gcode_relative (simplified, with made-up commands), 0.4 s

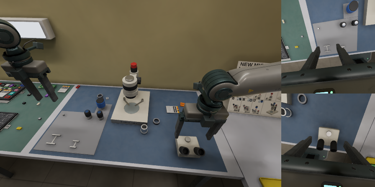R 429 -181 114, 0 0 -100, 3 -100 0, 118. L 493 446 215, 1 0 -100, 0 -100 0, 60. Base. Camera 138 9 579, 75 7 -66, 9 -100 0

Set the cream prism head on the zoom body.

T1 G91 G1 X0.3 Y-0.5 Z-63.1
